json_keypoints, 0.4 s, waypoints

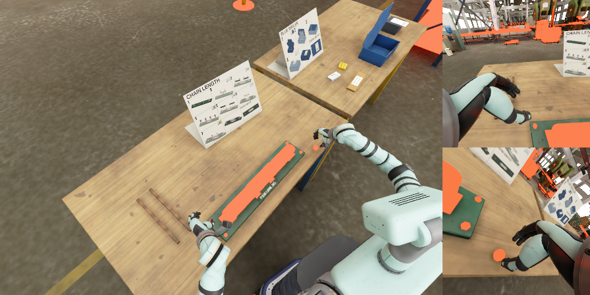R 561 -356 907, 0 0 -100, 97 -25 0, 40, tips 13 13 105, 18 66 105, 4 65 105. L 469 347 1049, 36 -53 -76, -82 -57 0, 41, tips 12 -12 105, 18 -66 106, 4 -66 106. Base. Camera 169 466 1916, 50 -31 -81, -53 -85 0
{"right": {"points": [560.6, -355.1, 1027.0, 531.7, -348.0, 906.9, 589.9, -363.1, 907.0], "thumb": [12.8, 12.8, 104.6], "index": [17.7, 65.5, 105.1], "middle": [3.5, 65.5, 104.9]}, "left": {"points": [425.5, 410.8, 1141.0, 443.9, 329.6, 1049.4, 494.2, 364.3, 1049.1], "thumb": [12.4, -12.4, 104.7], "index": [17.7, -66.2, 105.7], "middle": [3.8, -66.2, 105.6]}, "base": [0.0, 0.0, 0.000]}

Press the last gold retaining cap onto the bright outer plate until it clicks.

{"right": {"points": [560.7, -356.1, 983.6, 531.6, -348.9, 863.6, 590.3, -364.2, 863.7], "thumb": [12.9, 12.3, 104.7], "index": [17.7, 65.8, 105.6], "middle": [3.5, 65.5, 104.8]}, "left": {"points": [425.8, 410.6, 1141.1, 443.7, 329.3, 1049.3, 494.5, 364.2, 1049.1], "thumb": [12.5, -11.8, 104.7], "index": [17.7, -66.3, 105.7], "middle": [3.8, -66.3, 105.6]}, "base": [0.1, 0.0, 0.000]}
